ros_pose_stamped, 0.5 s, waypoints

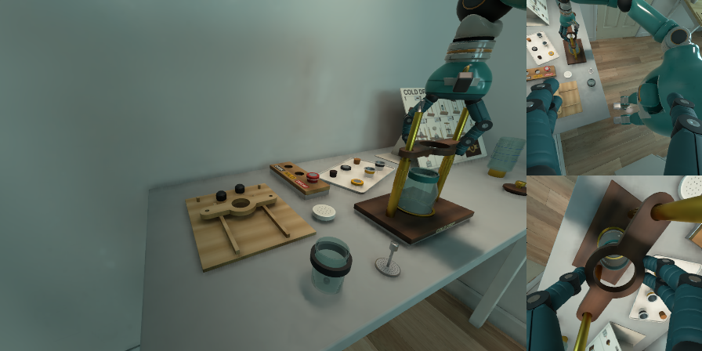R 563 -420 933, 2 1 -100, 64 77 2, 64, tips 0 -41 145, 12 39 147, -12 41 147. L 380 85 1381, -16 -67 -72, -98 5 17, 126, tips 0 75 145, 12 -74 147, -12 -74 147. Base. Head -9 24. Camera 199 -14 1052, 90 -14 -41, -15 -99 0
right_pose: {position: {x: 0.5634, y: -0.4199, z: 0.9332}, orientation: {x: 0.342, y: 0.939, z: 0.007, w: 0.009}}
right_gripper: {position: 0.0637}
right_thumb: {thumb_x: 0.0000, thumb_y: -0.0408, thumb_z: 0.1452}
right_index: {index_x: 0.0115, index_y: 0.0394, index_z: 0.1469}
right_middle: {middle_x: -0.0115, middle_y: 0.0406, middle_z: 0.1466}
left_pose: {position: {x: 0.3799, y: 0.0852, z: 1.3811}, orientation: {x: 0.660, y: -0.652, z: 0.195, w: 0.319}}
left_gripper: {position: 0.1261}
left_thumb: {thumb_x: 0.0000, thumb_y: 0.0751, thumb_z: 0.1454}
left_index: {index_x: 0.0115, index_y: -0.0741, index_z: 0.1465}
left_middle: {middle_x: -0.0115, middle_y: -0.0741, middle_z: 0.1465}
base: {forward: 0.0000, left: 0.0000, turn_left: 0.000}
head: {pan: -0.150, tilt: 0.419}

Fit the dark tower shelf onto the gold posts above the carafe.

right_pose: {position: {x: 0.5637, y: -0.4199, z: 0.9224}, orientation: {x: 0.343, y: 0.939, z: 0.007, w: 0.010}}
right_gripper: {position: 0.0667}
right_thumb: {thumb_x: 0.0000, thumb_y: -0.0429, thumb_z: 0.1454}
right_index: {index_x: 0.0115, index_y: 0.0418, index_z: 0.1469}
right_middle: {middle_x: -0.0115, middle_y: 0.0425, middle_z: 0.1468}
left_pose: {position: {x: 0.3793, y: 0.0852, z: 1.3818}, orientation: {x: 0.660, y: -0.652, z: 0.195, w: 0.319}}
base: {forward: -0.0001, left: 0.0000, turn_left: 0.000}
